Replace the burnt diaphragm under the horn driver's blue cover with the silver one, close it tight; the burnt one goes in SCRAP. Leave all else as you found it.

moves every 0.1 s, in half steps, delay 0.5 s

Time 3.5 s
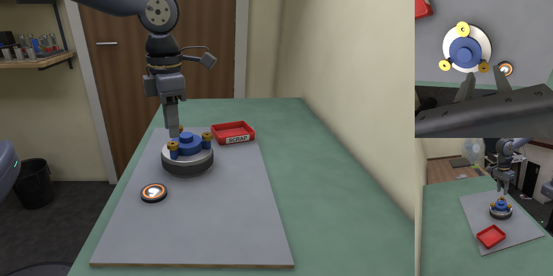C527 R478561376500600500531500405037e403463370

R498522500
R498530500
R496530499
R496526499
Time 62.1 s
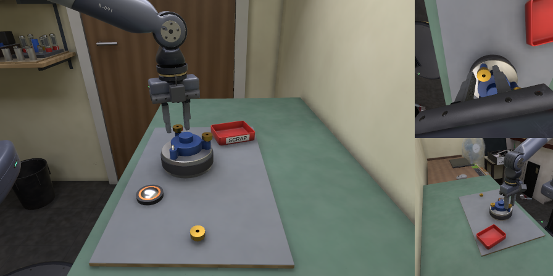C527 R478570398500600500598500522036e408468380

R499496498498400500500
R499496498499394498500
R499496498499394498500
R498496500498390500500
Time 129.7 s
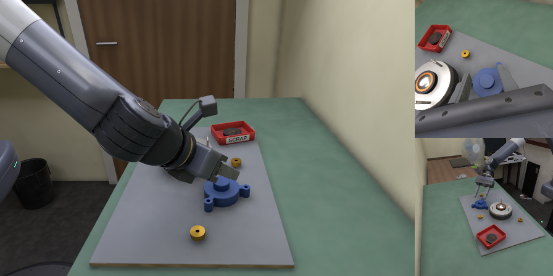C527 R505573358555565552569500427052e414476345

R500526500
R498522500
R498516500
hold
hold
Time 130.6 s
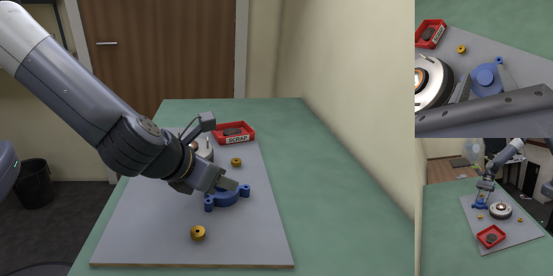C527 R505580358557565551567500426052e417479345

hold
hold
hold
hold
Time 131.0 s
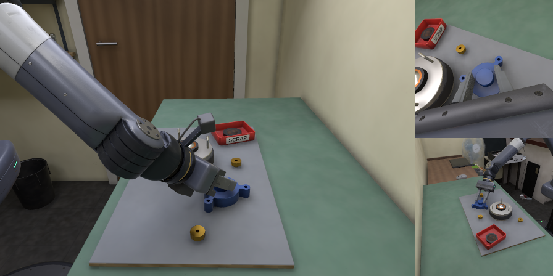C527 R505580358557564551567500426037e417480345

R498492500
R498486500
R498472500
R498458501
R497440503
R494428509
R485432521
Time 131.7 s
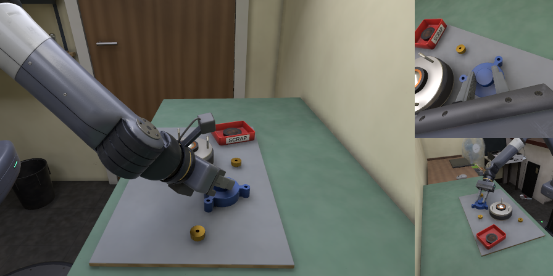C527 R505580358557564551567500426033e417479345

R475446535
R465460553
R457476568502498500500
R451486575
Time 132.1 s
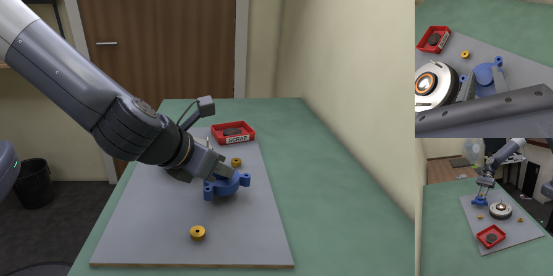C527 R505572359557564551567500426033e413475346

R449490576
R454494571
R464500557
R474504539
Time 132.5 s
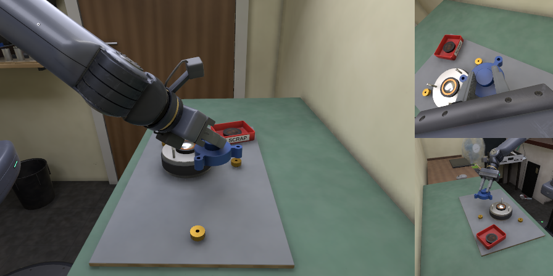C527 R498559368557564551567499426033e403464354

R482504522
R491502510
hold
hold
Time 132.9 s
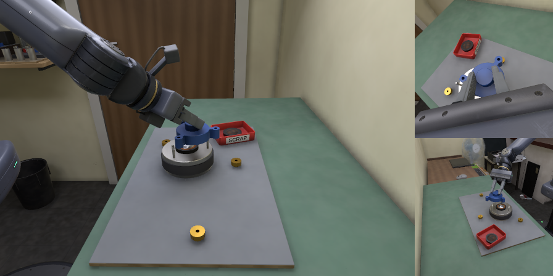C527 R489558382557564552567500426033e397460360

hold
R499500498
R499504498
R498508500
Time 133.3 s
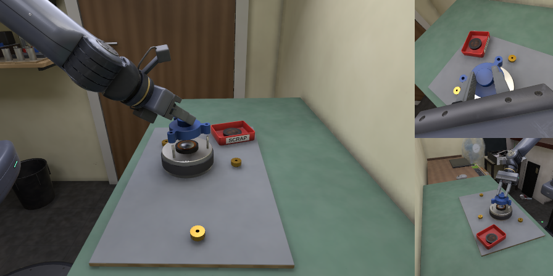C527 R485558388557564552568500426033e396458362

R498510500
R498508500
R499508498
hold
hold
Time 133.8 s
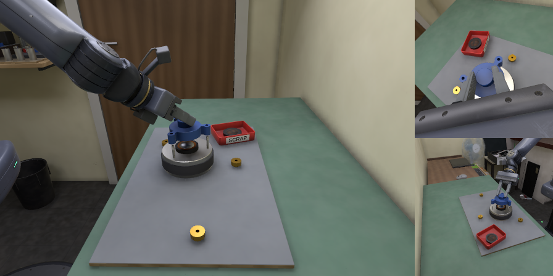C527 R485559388556564552568500426033e396459362

R498500500
hold
R498502500
R498504500
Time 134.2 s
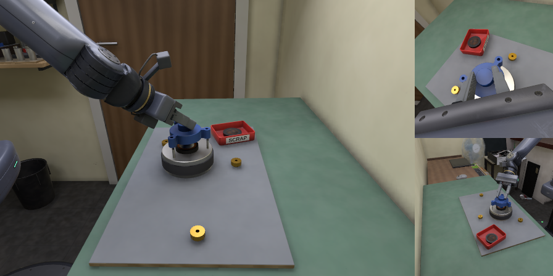C527 R485561388557564552568500426033e398459362

R498508500
R498516500
R498522500
R498522500
R499518498
R499514498
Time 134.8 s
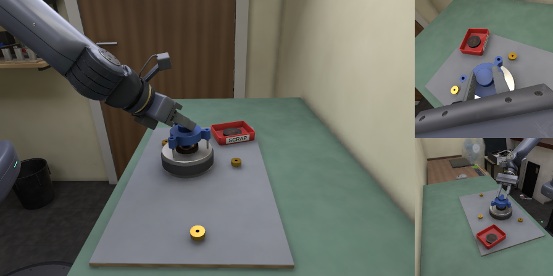C527 R485562388557564552568500426033e398460362

R498508500
R498504500
hold
hold
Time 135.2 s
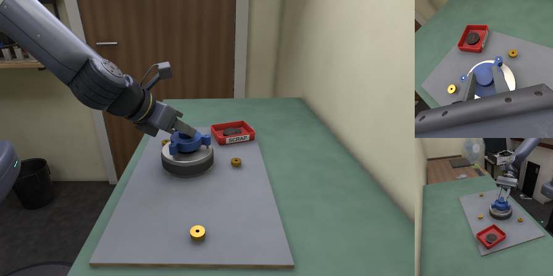C527 R485567388557564552568500426033e401462362

R498500500500500500517
hold
hold
hold
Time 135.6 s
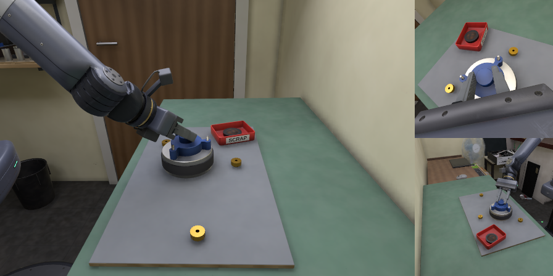C527 R485569388557564552568500426033e403463362

hold
hold
R500492500
R500482500498496500488
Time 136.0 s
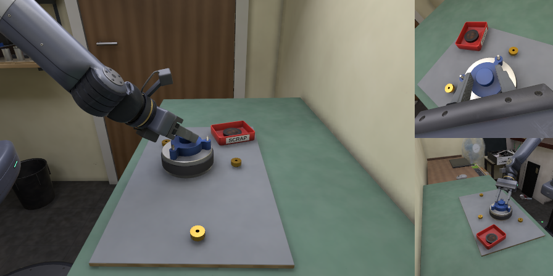C527 R485569388557564552568500426049e403463362

R502472500493488494500
R506466499486476488500
R520466501478458480500
R534472502469444474500
R547486501462432470500
R556496499456424469500
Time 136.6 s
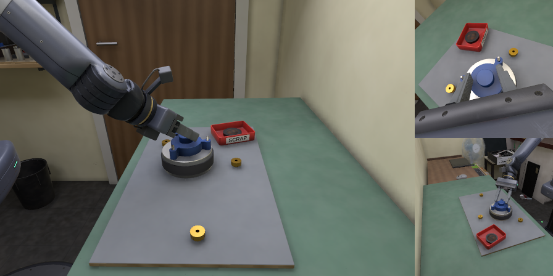C527 R486567388556564552569499427043e402462362

R563502497454422468500
R563506497452422470500
R561510496449424473500
R557514493446424475500
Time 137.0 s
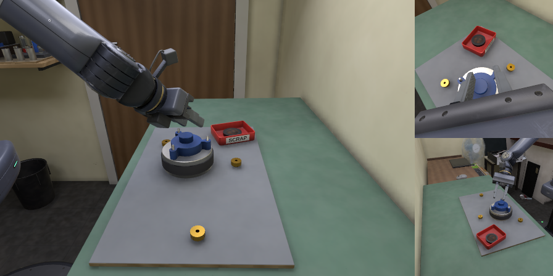C527 R490561389549566557585478452038e402462361

R544528490445424481500
R529544489443426488500
R515556489445432499500
R503562488445436505500
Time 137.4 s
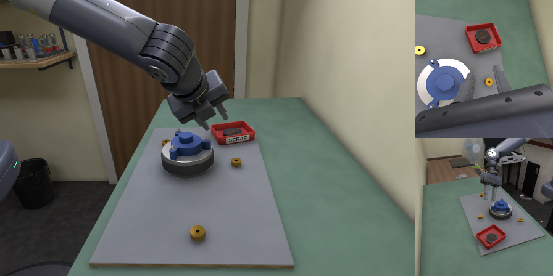C527 R504561388531577556586452518038e414472361

R497556489453446509500
R494544490463458510500
R495526495480478506500
hold
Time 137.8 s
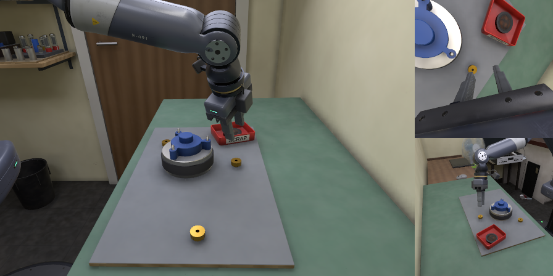C527 R514570386513595530544468584038e428490368

R499498498498500500500
hold
hold
R498504500
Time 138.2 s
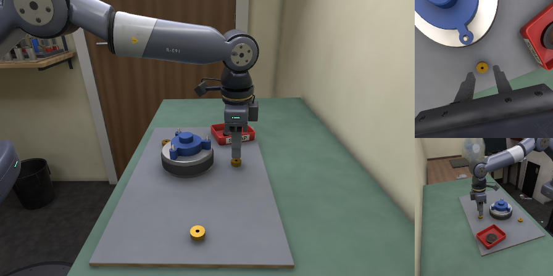C527 R514581384500600501510499599038e433500375

R500512500
R500520500
R498522500
R498520500
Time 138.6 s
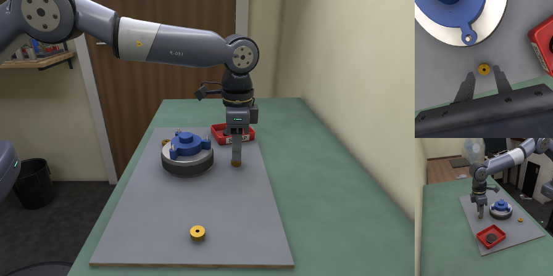C527 R514581384500600499509501600038e433501375

R498514500
hold
R499500498
R499500498500500500474
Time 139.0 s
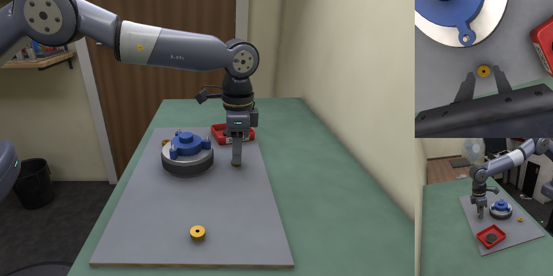C527 R514584384500600499509501600038e433502375

hold
R498498500
hold
hold
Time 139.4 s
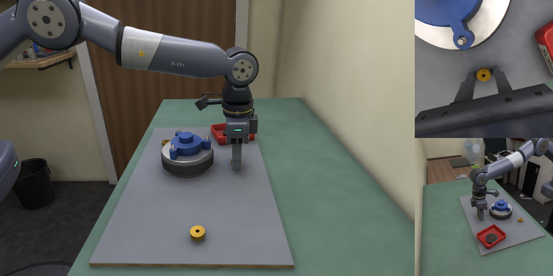C527 R514587384500600500509500600038e434503375

hold
R498492500500498498500
R498486500500494498500
R498478500500482500500
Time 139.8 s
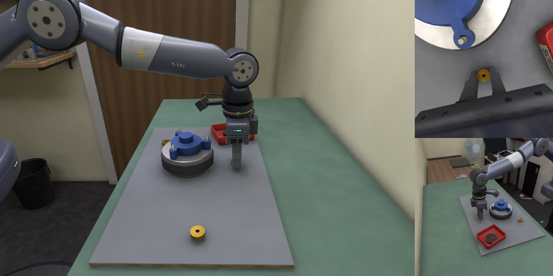C527 R514588384500600500509501600024e434503375

R498470500500466500500
R498458500500444500500
R498454500500426500500
R498456500500414500500
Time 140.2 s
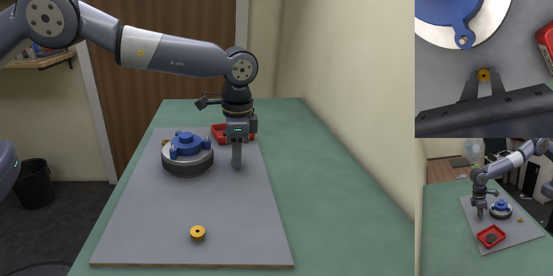C527 R514587384501600500508500600023e434503375

R496456499498406500500
R490460500498402500500
R481466502498402500500
R472472504498402500500
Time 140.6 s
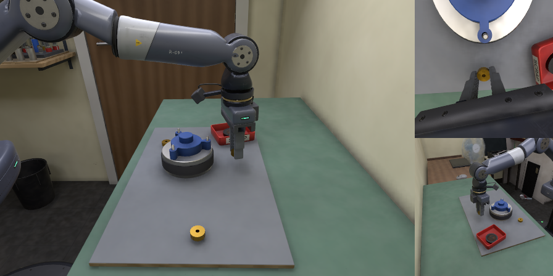C527 R514579384500600500468500595023e432499375

R466478504498400500500
R462482505500400500500
R457482506500402502500
R460484505498406500500
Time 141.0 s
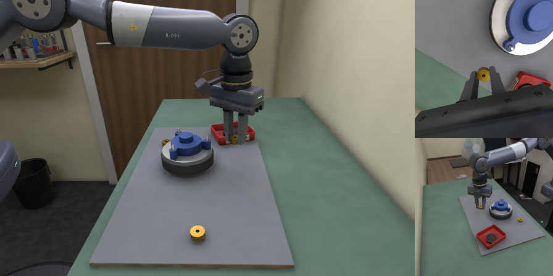C527 R513571384500600500418500557023e431496375

R462488505498410500500
R468496503500428500500
R477502503500448500500
R487506501500470500500
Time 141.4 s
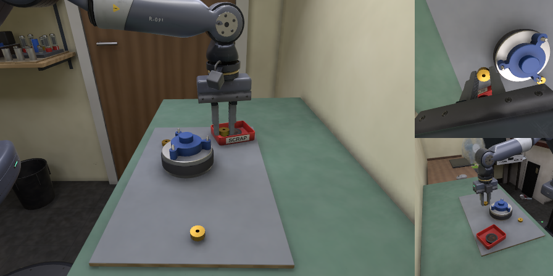C527 R505567385500600500401500485023e425486375

R492508500500486500500
R496506499500494500500
hold
hold
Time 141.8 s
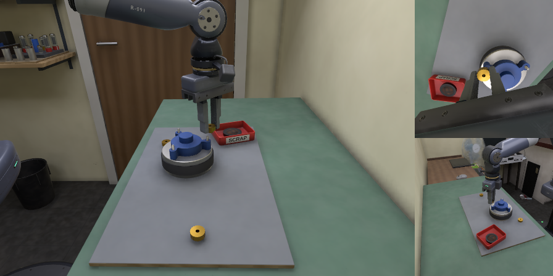C527 R498565386500600500427500431023e419479375

hold
R498500500500496500500
R498502500500486500500
R498504500500462500500
